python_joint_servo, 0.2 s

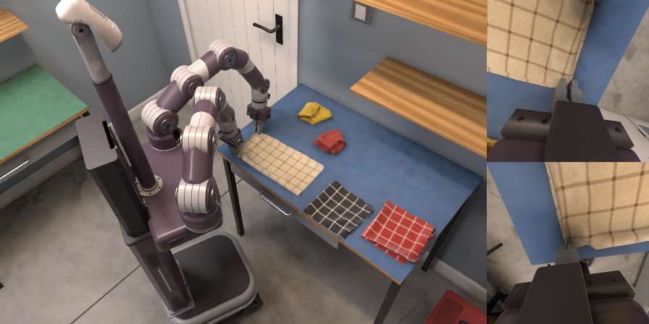R joints -58 52 20 79 -6 28 40, 313 195 774, 6 0 -100, 40 -92 3, 2. L joints 14 58 8 86 10 42 -173, 455 260 776, -20 -17 -97, -50 87 -5, 10. Torso joints 677. Base. Camera -21 -922 2066, 20 62 -76, 91 -41 -9
right.servo_j([-1.013, 0.907, 0.344, 1.370, -0.111, 0.489, 0.695])
right.gripper.move(0.002)
left.servo_j([0.241, 1.020, 0.134, 1.503, 0.176, 0.725, -3.012])
left.gripper.move(0.010)
torso.move(0.677)
base.move(0.000, 0.000, 0.000)

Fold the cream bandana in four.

right.servo_j([-1.012, 0.908, 0.344, 1.369, -0.109, 0.490, 0.693])
right.gripper.move(0.001)
left.servo_j([0.245, 1.005, 0.185, 1.468, 0.198, 0.729, -3.045])
left.gripper.move(0.007)
